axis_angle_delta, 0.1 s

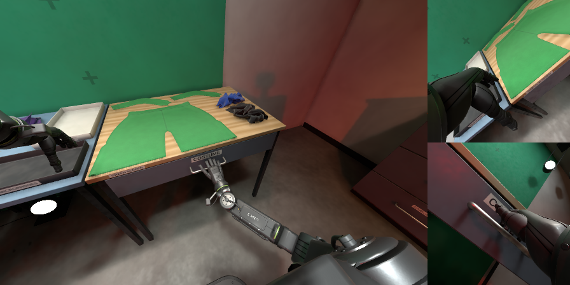R 578 -163 27, 85 4 -53, 53 3 85, 0, tips 54 80 67, 20 68 89, 4 70 93, -11 66 89, -27 59 77. L 536 261 313, 0 0 -100, -100 0 0, 81, tips 13 10 103, 18 -89 104, 3 -90 105, -11 -90 102, -24 -88 86. Base. Head -20 40. Camera 132 -28 596, 72 -26 -65, -34 -94 0

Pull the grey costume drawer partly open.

right position: -0.1 0.0 -1.2; rotation: 0.49 0.80 0.35 0.2; thumb: 0.0 0.1 0.0; index: 0.0 0.0 0.1; middle: 0.0 0.1 0.0; ring: 0.0 0.1 0.0; little: -0.1 -0.1 0.0
left position: 0.0 0.0 0.0
base: 0.0 0.0 0.0
head: -0.1 0.0
